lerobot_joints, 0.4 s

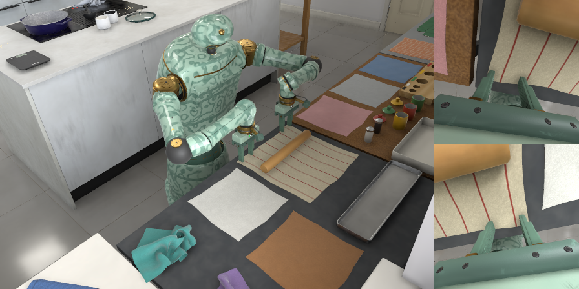R joints 94 37 -75 123 -143 127 38, 457 -133 797, 0 -1 -100, 1 -100 1, 47. L joints 94 38 -75 123 -142 126 39, 457 133 797, 0 0 -100, 1 -100 0, 45. Torso joints 142. Base. Camera 1233 -1026 1734, -58 55 -60, 72 69 -6
{"right_j1.pos": 93.5, "right_j2.pos": 37.4, "right_j3.pos": -74.7, "right_j4.pos": 123.2, "right_j5.pos": -143.1, "right_j6.pos": 127.5, "right_j7.pos": 37.6, "right_grip.pos": 43, "left_j1.pos": 94.0, "left_j2.pos": 37.8, "left_j3.pos": -75.2, "left_j4.pos": 123.3, "left_j5.pos": -141.8, "left_j6.pos": 126.1, "left_j7.pos": 39.2, "left_grip.pos": 41, "t1.pos": 141.8, "forward.pos": 0.0, "left.pos": 0.0, "turn_left.pos": 0.0}

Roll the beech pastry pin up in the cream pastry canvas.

{"right_j1.pos": 92.7, "right_j2.pos": 37.4, "right_j3.pos": -75.0, "right_j4.pos": 122.9, "right_j5.pos": -143.6, "right_j6.pos": 126.7, "right_j7.pos": 37.6, "right_grip.pos": 40, "left_j1.pos": 93.2, "left_j2.pos": 37.9, "left_j3.pos": -75.6, "left_j4.pos": 122.9, "left_j5.pos": -142.3, "left_j6.pos": 125.3, "left_j7.pos": 39.2, "left_grip.pos": 41, "t1.pos": 141.6, "forward.pos": 0.1, "left.pos": 0.1, "turn_left.pos": 0.0}
